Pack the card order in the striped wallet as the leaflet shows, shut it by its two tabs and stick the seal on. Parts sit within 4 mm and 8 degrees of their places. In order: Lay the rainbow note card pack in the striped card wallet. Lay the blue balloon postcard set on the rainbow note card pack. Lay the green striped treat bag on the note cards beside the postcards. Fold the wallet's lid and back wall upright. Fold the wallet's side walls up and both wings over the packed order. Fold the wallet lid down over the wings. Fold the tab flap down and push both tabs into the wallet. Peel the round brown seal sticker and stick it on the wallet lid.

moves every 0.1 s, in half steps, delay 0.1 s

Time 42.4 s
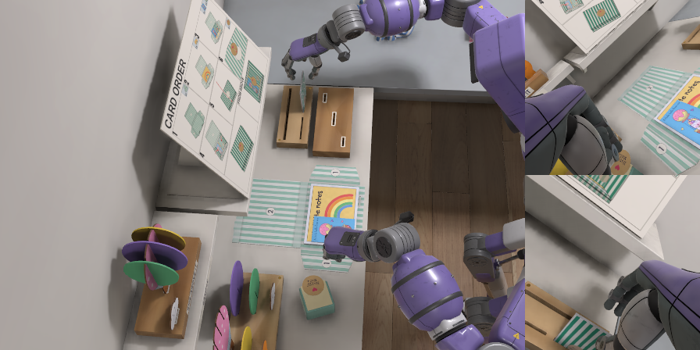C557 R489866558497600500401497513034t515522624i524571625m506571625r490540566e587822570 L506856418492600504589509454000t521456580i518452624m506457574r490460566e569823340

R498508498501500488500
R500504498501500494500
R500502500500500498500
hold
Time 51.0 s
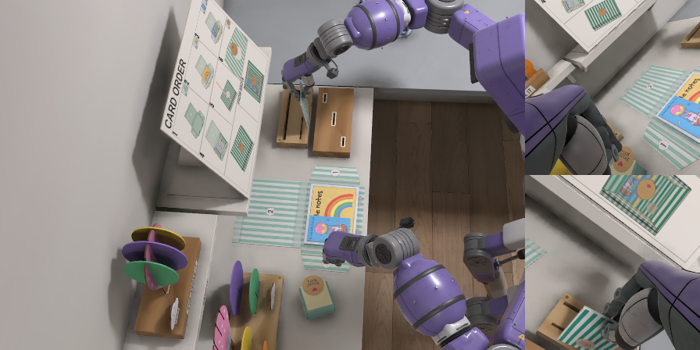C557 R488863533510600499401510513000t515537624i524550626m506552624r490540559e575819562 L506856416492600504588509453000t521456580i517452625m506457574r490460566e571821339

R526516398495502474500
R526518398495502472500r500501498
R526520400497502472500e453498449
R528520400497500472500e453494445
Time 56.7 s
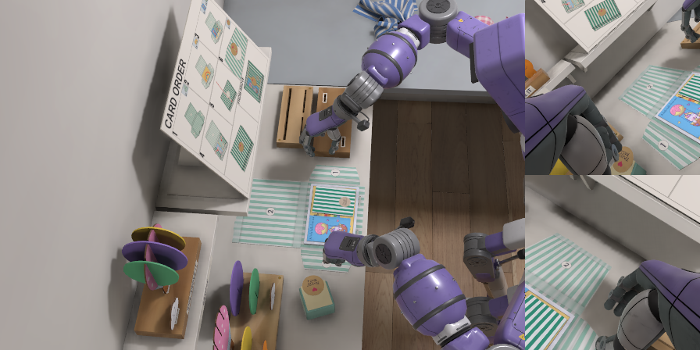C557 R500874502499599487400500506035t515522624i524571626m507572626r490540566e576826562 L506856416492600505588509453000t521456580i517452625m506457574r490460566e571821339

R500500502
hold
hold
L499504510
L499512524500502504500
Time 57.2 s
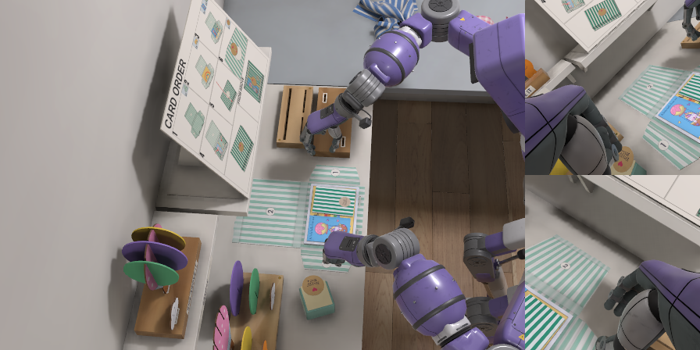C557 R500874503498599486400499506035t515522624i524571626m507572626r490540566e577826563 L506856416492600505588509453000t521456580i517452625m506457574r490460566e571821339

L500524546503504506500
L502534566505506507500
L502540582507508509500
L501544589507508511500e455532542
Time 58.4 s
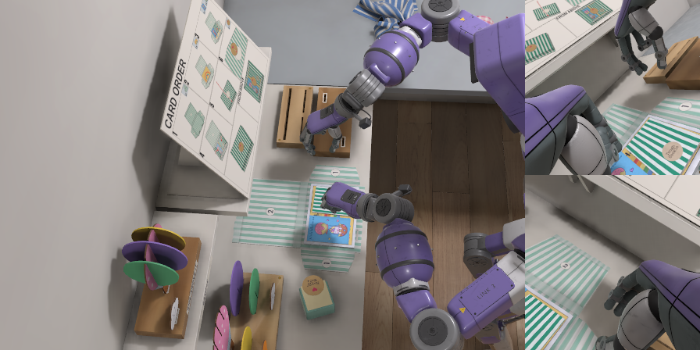C557 R500874502499599487400499506035t515522624i524571626m507572626r490540566e577826563 L506880465475595519576532444000t521456580i517452625m506457574r490460566e549844367

L501538542505504505500e498532532
L501540522502502504500e502522518
L499534506
L500528502
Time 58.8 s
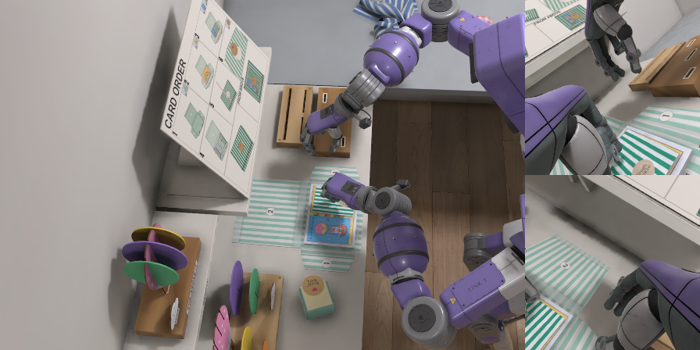C557 R500874503499599486400499506035t515522624i524571626m507572626r490540566e577826563 L506889475471593523573537443000t521456580i517452625m506457574r490460566e549851375

L500522500
L500512500
L500506500
hold
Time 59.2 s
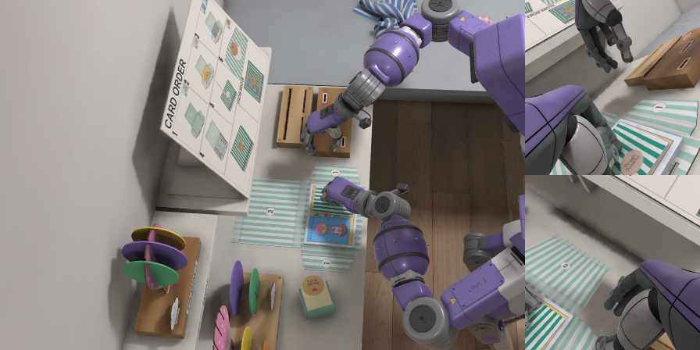C557 R500874503499599486400499506035t515522624i524571626m507572626r490540566e577826563 L506893476470593523573538443000t521456580i517452625m506457574r490460566e550854375

L498502500
L496502502
L496502502
L496502502
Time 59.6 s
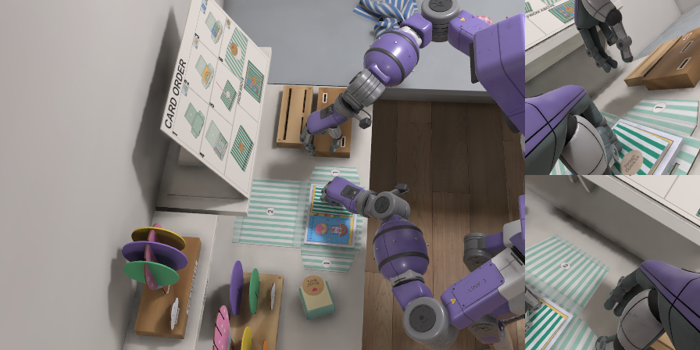C557 R500874503499599486400499506035t515522624i524571626m507572626r490540566e577826563 L506893476470593523573538443000t521456580i517453624m506457574r490460566e550854376

L496502502
hold
L498498500
L500492500
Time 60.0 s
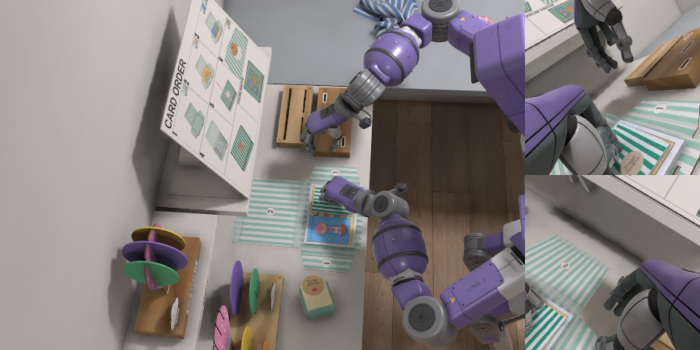C557 R500874503499599486400499506035t515522624i524571626m507572626r490540566e577826563 L505893476471593523573538443000t521456580i517453624m506457574r490460566e550854376

L500482500
L503476496
L516472482
L530470468
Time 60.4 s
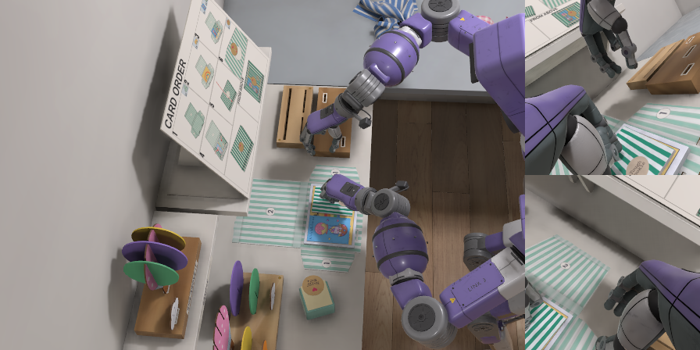C557 R500874503499599486400499506035t515522624i524571626m507572626r490540566e577826563 L506890476471593523573537443000t521456580i517452624m506457574r490460566e549853376

L548476452
L559484440e531484438
L559486442
L552488449
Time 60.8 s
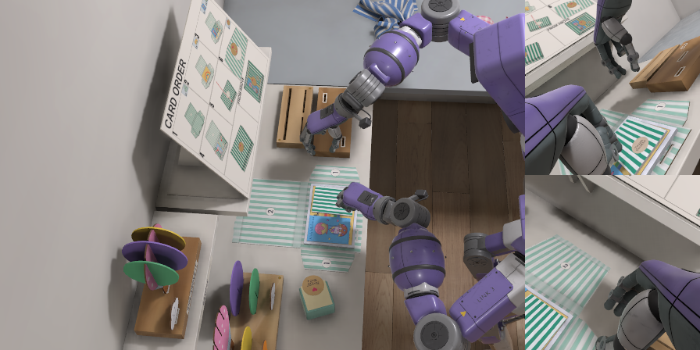C557 R500874502499599486400499506035t515522624i524571626m507572626r490540566e577826563 L517885465470593523573538443000t521456580i517452624m506457574r490460566e554850365

L536494465
L520496479
L511498491
hold
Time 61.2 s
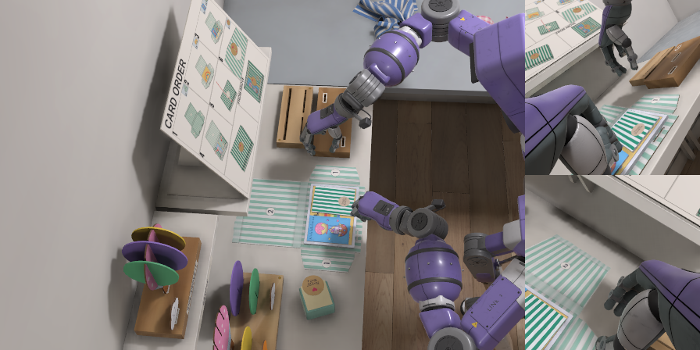C557 R500874503499599486400499506035t515522624i524571626m507572626r490540566e577826563 L524883458470593523573538443000t521456580i517452624m506457574r490460566e560848356

hold
hold
L491502507
L482506518
L466510534
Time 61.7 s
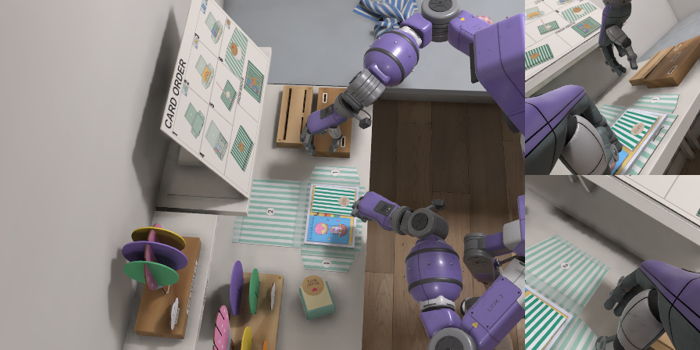C557 R500874502499599486400499506035t515522624i524571626m507572626r490540566e577826563 L523883458471593523573538443000t521456580i517452624m506457574r490460566e559848357

L452512548e466508549
L441514560e459506561
L439516562e464508565
L452520548
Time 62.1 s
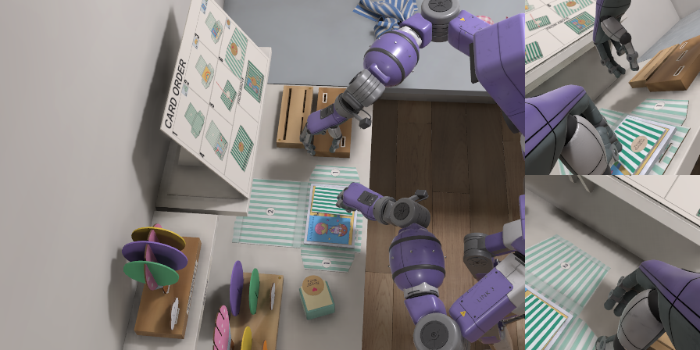C557 R500874503499599487400499506035t515522624i524571626m507572626r490540566e577826563 L512886470471593523573537442000t521456580i517452624m506457574r490460566e551851370

L466524534
L484526516
L495524505
L500518500
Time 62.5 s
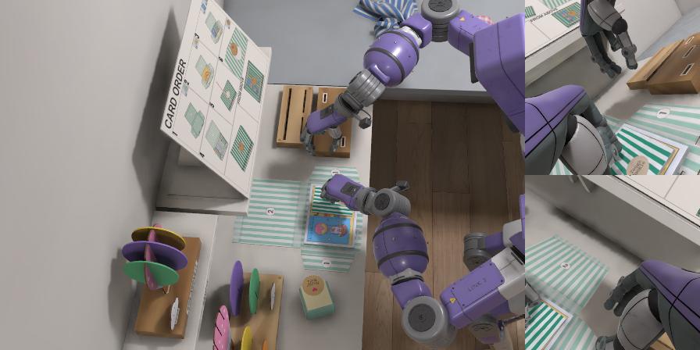C557 R500874503499599486400499506035t515522624i524571626m507572626r490540566e577826563 L506891476471593523573537442000t521456580i517452624m506457574r490460566e549854376

L502512500
L500508500
hold
L498502500
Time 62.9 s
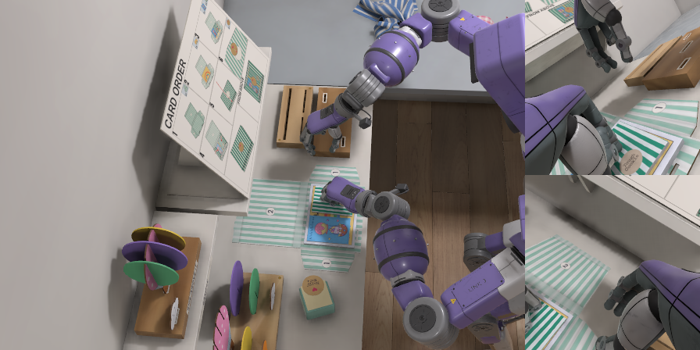C557 R500874502499599486400499506035t515522624i524571626m507572626r490540566e577826563 L506893476470593523573538443000t521456580i517453624m506457574r490460566e550855376

L496502500
hold
L496502500
hold
hold
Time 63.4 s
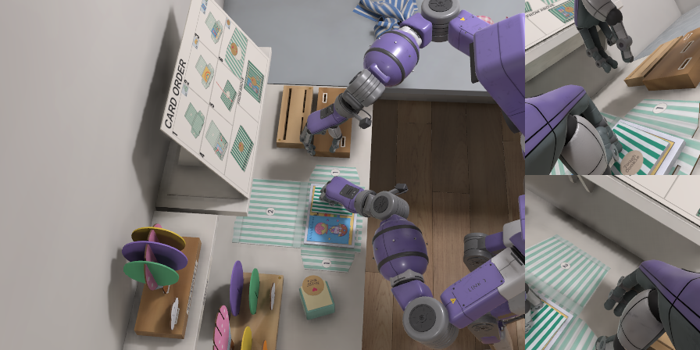C557 R500874503499599486400499506035t515522624i524571626m507572626r490540566e577826563 L505893476470593523573538443000t521456580i517453624m506457574r490460566e550854376

hold
L498502500
L496502502
L496502502
L496502502
hold
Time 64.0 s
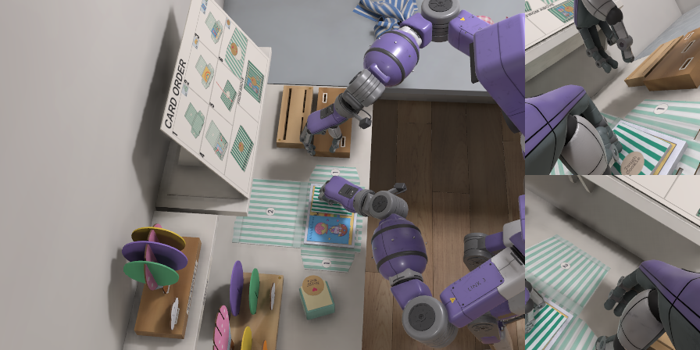C557 R500874503499599486400499506035t515522624i524571626m507572626r490540566e577826563 L505893477470593523573538443000t521456580i517453624m506457574r490460566e550854376

hold
hold
Rt504502501i500504500m500501500
Rt528516498i501523499m500512502r500499507
Rt548536485i502545492m500535503r498508533
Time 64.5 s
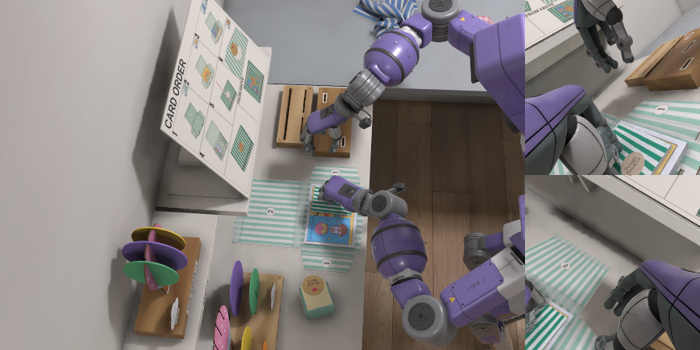C557 R500874503499599486400499506036t524525625i524578626m507575626r490539567e577826563 L504893477470593523573538443000t521456580i517453624m506457574r490460566e549854377

Rt547554468i502561476m499562490r495549553 Li499498500
Rt520561457i501547474m498560481r492593532
Rt494550462m498544476r491590501
Rt486528479r499554482 Li498494502
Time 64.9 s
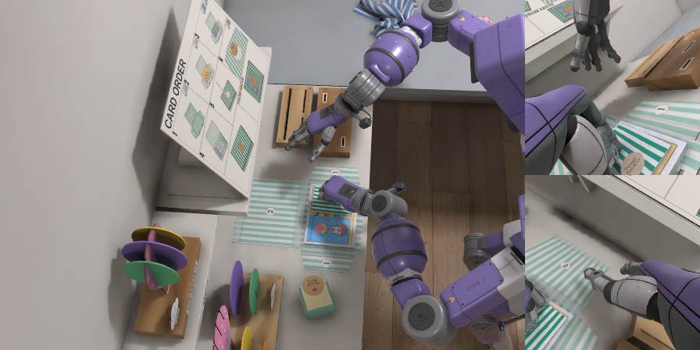C557 R500874503499599486400499506039t571584589i526638603m505639615r483607620e577826563 L504893477470593523573538443000t521456580i517452624m506457574r490460566e549854377

Rt492510493i500499500m499506493r501515490 Li498493502
Rt498500501i499483511m500491506r502500500 Li499500500
Rt503497502i498459513m500467515r502481509 Li500503499
Rt503496503i497451505m500447509r503458509 Li501505498
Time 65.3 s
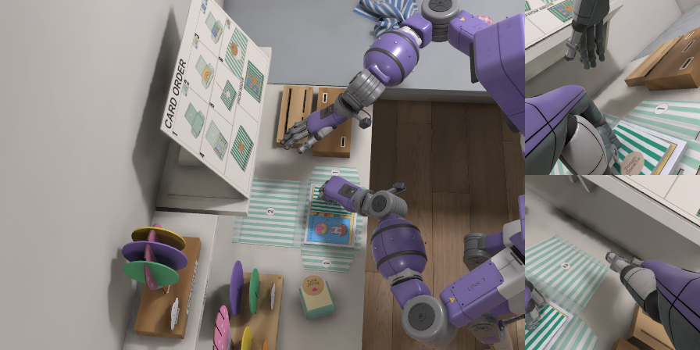C557 R500874503499599486400499506022t560601576i525630607m504645610r483636606e577826563 L504894477470593523573538443000t521456580i516448625m506457574r490460566e549854377

Rt503497502i498460495m500451500r503451500 L500500500i501506498
Rt502498502i499480494m500469494r502462492 Li501506498
Rt502498501i500492497 Li499500500
Rt502498501i500497498m500494497 Li500502499
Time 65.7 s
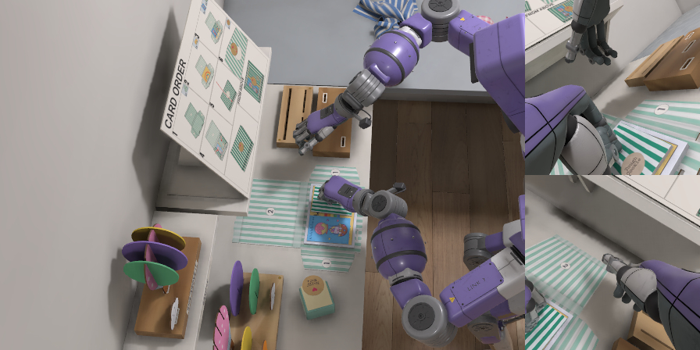C557 R500874503499599486400499506000t563598579i523582607m505589614r486582607e577826563 L504893477470593523573538443000t521456580i517452624m506457574r490460566e549854377

Li500503499
R494504499500500502500m500498498 L500498500
R483508494503500506500 L500494500i501504498
R466518486505500509500 L500486500i501505498
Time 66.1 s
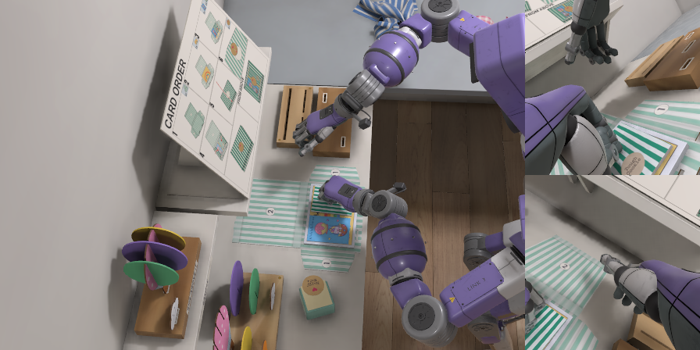C557 R498875502497599487400497506000t565596580i523580605m505584611r486579606e576826562 L504893477471593523573537443000t521456580i518455623m506457574r490460566e549854377

R445526477508502515500 L500478500i500499501
R428534469509502521500e454524455 L511478491i499496502e497484488
R417540464511502525500e451530444 L531482476
R411542463511502527500e452536435 L550488462
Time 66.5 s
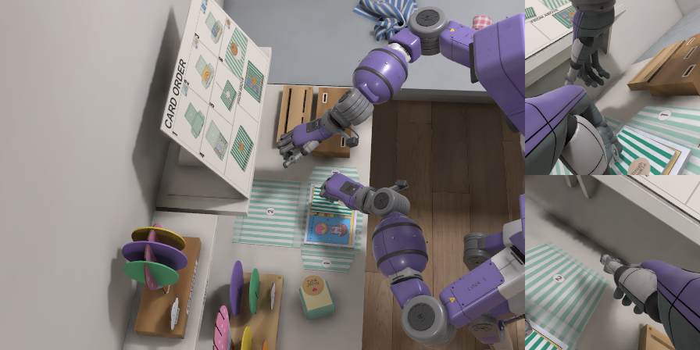C557 R486880497486599493401486506000t565596580i523580605m505584611r486579606e570830556 L506889475470593523573538443000t521456580i518454624m506457574r490460566e549852376

R411544461511502527500e453540429 L563494454
R409544465511502523500e456538423 L561502454
R407542467508500517500e457532415 L552512461
R408538471505500511500e461524408 L535518472
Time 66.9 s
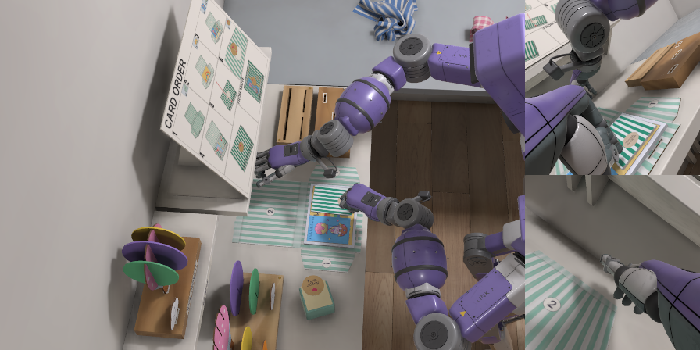C557 R466890490470595501405470506000t565596580i523580605m505584611r486579606e560837541 L519888466470593523573538443000t521456580i518454624m506457574r490460566e554852366

R421540478502500504500e467518409 L518526484
R440534485500500500500 L507520493
R463528492500502498500 L502510498
R483520496500502498500
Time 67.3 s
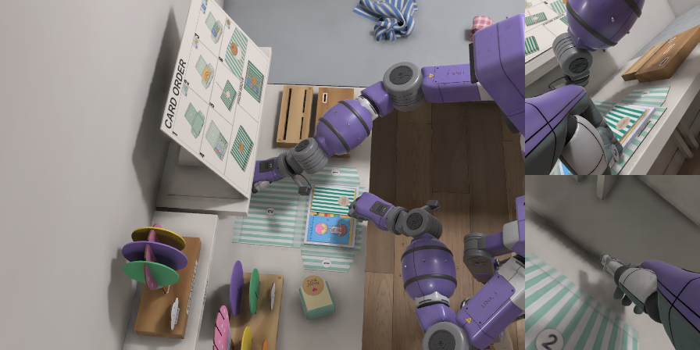C557 R450898485469595502405469505000t565596580i523580605m505584611r486579606e552842520 L522893463470593523573538443000t521456580i518454624m506457574r490460566e559854362

R494508499
R498502500
hold
hold
R500504500 L502508500
